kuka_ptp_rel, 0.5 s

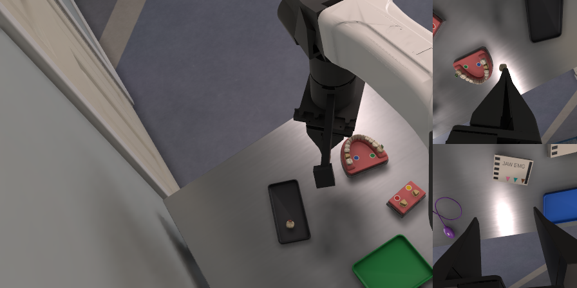R joints 1 25 73 82 90 1, 399 -296 127, 0 0 -100, 1 100 0, 75. L joints 8 29 77 72 90 -41, 433 276 78, 2 0 -100, 76 66 2, 0. Camera 190 446 669, 51 -6 -86, -49 -84 -23

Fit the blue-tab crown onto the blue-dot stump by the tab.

L: PTP_REL {A1 3.13, A2 1.65, A3 0.71, A4 -2.85, A5 0.00, A6 20.35}
